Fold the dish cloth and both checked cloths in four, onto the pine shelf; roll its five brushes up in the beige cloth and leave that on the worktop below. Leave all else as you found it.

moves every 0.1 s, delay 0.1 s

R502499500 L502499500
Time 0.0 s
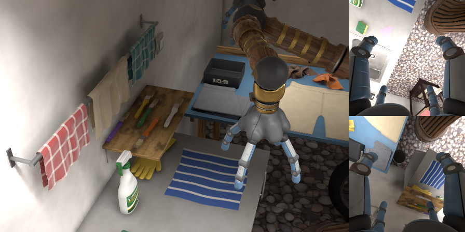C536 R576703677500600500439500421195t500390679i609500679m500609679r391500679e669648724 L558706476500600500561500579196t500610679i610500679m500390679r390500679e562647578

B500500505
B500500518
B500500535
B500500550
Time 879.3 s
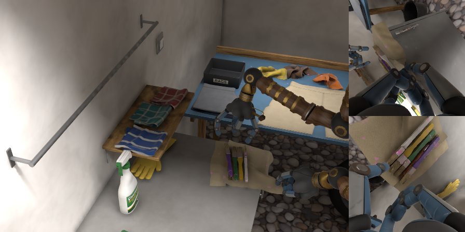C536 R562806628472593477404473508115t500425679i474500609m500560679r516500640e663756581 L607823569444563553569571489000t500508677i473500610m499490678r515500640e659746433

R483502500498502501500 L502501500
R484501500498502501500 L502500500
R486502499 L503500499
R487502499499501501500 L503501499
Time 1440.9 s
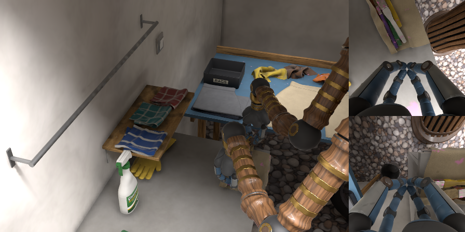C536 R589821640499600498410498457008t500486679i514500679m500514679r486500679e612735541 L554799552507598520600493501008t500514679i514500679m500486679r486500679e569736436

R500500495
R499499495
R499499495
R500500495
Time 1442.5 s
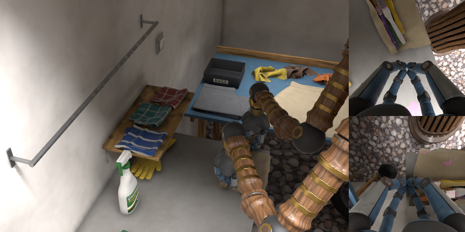C536 R587821631499600498410498457008t500486679i514500679m500514679r486500679e612732533 L554799552507598520600493501008t500514679i514500679m500486679r486500679e569736436

hold
hold
hold
hold
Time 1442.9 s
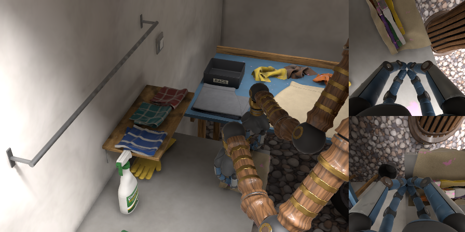C536 R587821630499600498410498457008t500486679i514500679m500514679r486500679e612732533 L554799552507598520600493501008t500514679i514500679m500486679r486500679e569736436

hold
hold
hold
R500499499
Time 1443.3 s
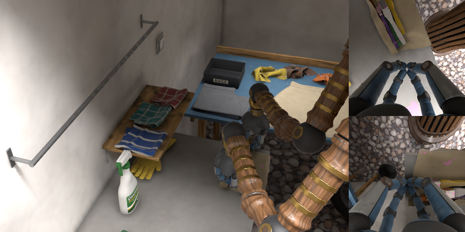C536 R587821630499600498410498457008t500486679i514500679m500514679r486500679e612732533 L554799552507598520600493501008t500514679i514500679m500486679r486500679e569736436

R500499497
R499500495
R499500494
R499499495
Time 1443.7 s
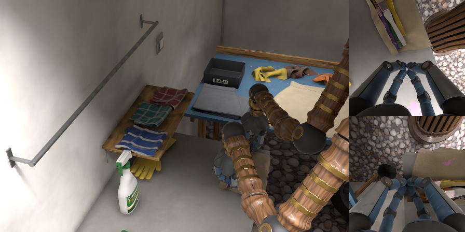C536 R586821629499600498410498457008t500486679i514500679m500514679r486500679e612731532 L554799552507598520600493501008t500514679i514500679m500486679r486500679e569736436

R500499495
R500500495
R499500495
R499499495
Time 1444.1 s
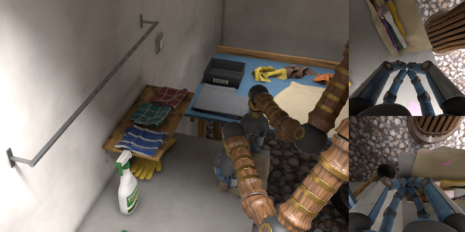C536 R585821627499600498410498457008t500486679i514500679m500514679r486500679e613731530 L554799552507598520600493501008t500514679i514500679m500486679r486500679e569736436

R500499495
R500500496i500501500
hold
R501500499
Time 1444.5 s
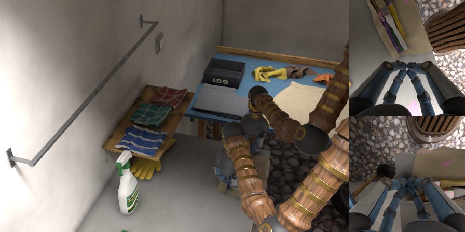C536 R585821625499600498410498457008t500486679i514500679m500513679r486500679e613730528 L554799552507598520600493501008t500514679i514500679m500486679r486500679e569736436

hold
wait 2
R501499501
R501497501
R501496502e496497501
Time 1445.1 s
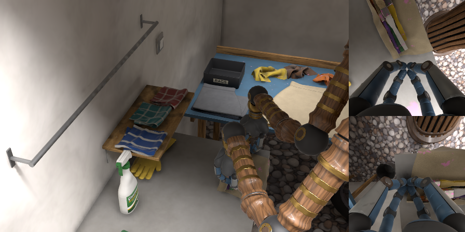C536 R584821624499600498410498457008t500486679i514500679m500513679r486500679e613730528 L554799552507598520600493501008t500514679i514500679m500486679r486500679e569736436

hold
R500498500
R500499498i500499500
R500499496
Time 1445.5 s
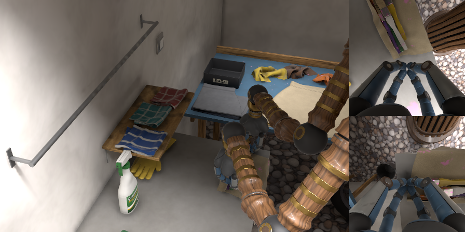C536 R584820625499600498410498457008t500486679i514501679m500514679r486500679e612729528 L554799552507598520600493501008t500514679i514500679m500486679r486500679e569736436

R500500495
R499500494
R499500495
R499500495i500501500m500501500
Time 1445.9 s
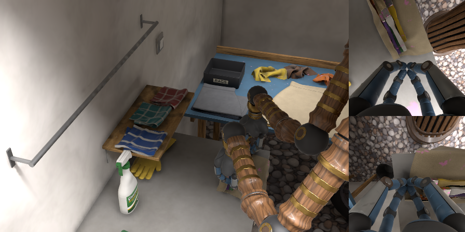C536 R584820623499600498410498457008t500486679i514499679m500513679r486500679e612728526 L554799552507598520600493501008t500514679i514500679m500486679r486500679e569736436

R499500496
R500500497
hold
Rm501501501
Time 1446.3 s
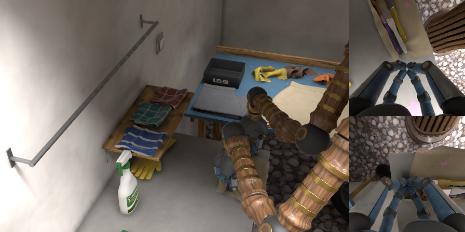C536 R583820621499600498410498457008t500486679i513500678m500513678r486500679e613727525 L554799552507598520600493501008t500514679i514500679m500486679r486500679e569736436

Ri501501501
hold
hold
hold
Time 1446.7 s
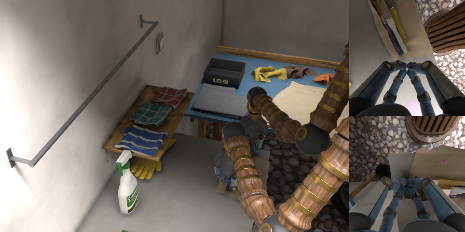C536 R583820621499600498410498457008t500486679i514500679m500514679r486500679e613727525 L554799552507598520600493501008t500514679i514500679m500486679r486500679e569736436

hold
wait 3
R501499502
R502498505
R503498507
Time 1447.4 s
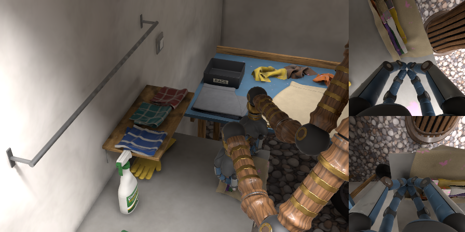C536 R583820621499600498410498457008t500486679i514500679m500514679r486500679e612727525 L554799552507598520600493501008t500514679i514500679m500486679r486500679e569736436

R504497507
R504497507
R504497508
R503498507
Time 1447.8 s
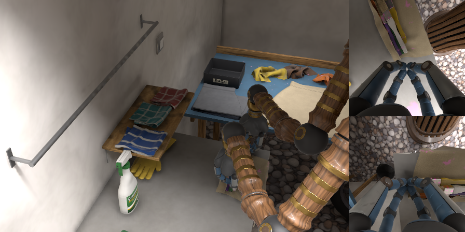C536 R584819624499600498410498457009t500486679i514500679m500514679r486500679e612728527 L554799552507598520600493501008t500514679i514500679m500486679r486500679e569736436

R503498506
hold
hold
hold
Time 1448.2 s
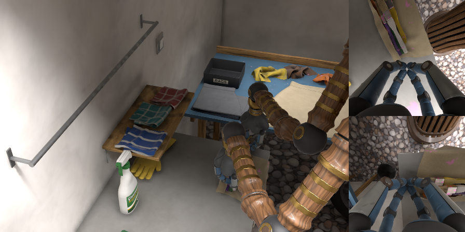C536 R585818626499600498410498457009t500486679i514500679m500514679r486500679e612729529 L554799552507598520600493501008t500514679i514500679m500486679r486500679e569736436

Rt500495500i505500500m500505500r495500500
Rt500489500i511500500m500511500r489500500
Rt500485500i516500500m500516500r484500501
Rt500483500i519500500m500518500r481500501
Rt500486500i516500500m500515500r484500500
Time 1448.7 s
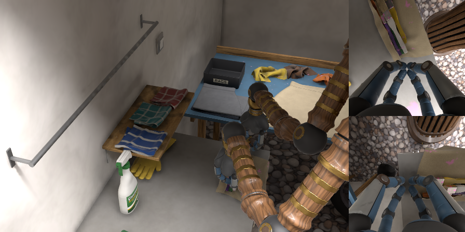C536 R585818626499600498410498457026t500476679i522500679m500522679r478500678e612729529 L554799552507598520600493501008t500514679i514500679m500486679r486500679e569736436

hold
hold
hold
hold
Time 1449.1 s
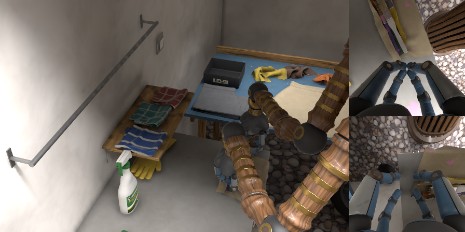C536 R585818626499600498410498457054t500463679i537500679m500536679r463500678e612729529 L554799552507598520600493501008t500514679i514500679m500486679r486500679e569736436

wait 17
R501500499
R500500497501500500500
R499500496
R499501495
R499501495501500500500
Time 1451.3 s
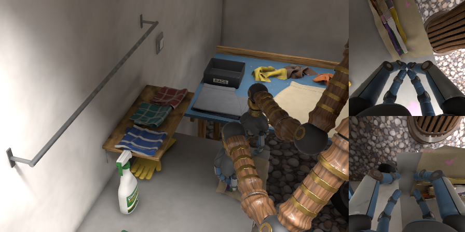C536 R584818625499600499410499457055t500462679i538500679m500537679r462500679e612729528 L554799552507598520600493501008t500514679i514500679m500486679r486500679e569736436

R499501495
R499502495501500499500
R500503496
R500503496
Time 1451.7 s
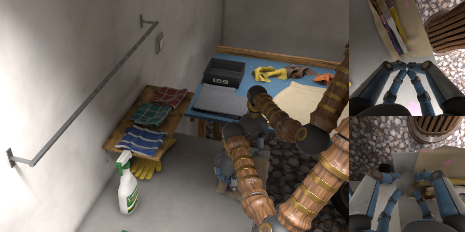C536 R583819623500600500410500457055t500462679i538500679m500537679r462500679e613728525 L554799552507598520600493501008t500514679i514500679m500486679r486500679e569736436

R500504497
R500504498
R500504498
hold
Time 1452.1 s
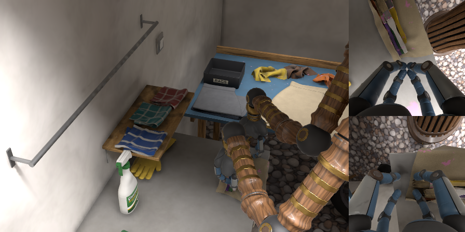C536 R583821621500600500410500457055t500462679i538500679m500537679r462500679e614728525 L554799552507598520600493501008t500514679i514500679m500486679r486500679e569736436

hold
hold
Rt500505500i495500500m500495500r504500500
Rt500511500i490500500m500490500r509500500
Rt500512500i488500500m500488500r511500500
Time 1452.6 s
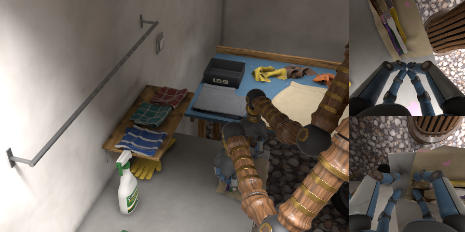C536 R583822621500600500410500457054t500463679i538500679m500537679r463500679e614728524 L554799552507598520600493501008t500514679i514500679m500486679r486500679e569736436

Rt500513500i487500500m500487500r512500500
Rt500506500i498500500m500499500r511500500
Rt500505500i501501499m501501499r505500500
Rr505500500
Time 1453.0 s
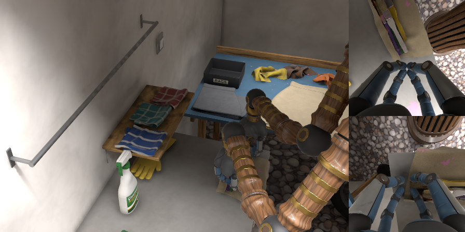C536 R582821621500600500410500456030t500478679i528499680m499527681r475500679e614727524 L554799552507598520600493501008t500514679i514500679m500486679r486500679e569736436

Rt500504498i491501497m501490497r503500498
Rt500506497i485501495m501485495r507500496
Rt500507496i482501494m501482494r509500494
hold
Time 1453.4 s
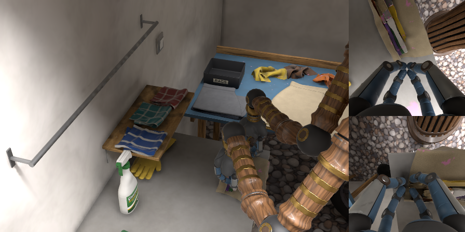C536 R583822621500600500410500457022t500483677i525496679m496524679r482500676e614728524 L554799552507598520600493501008t500514679i514500679m500486679r486500679e569736436

Rm504488494
Ri489506495
Ri490506495
hold
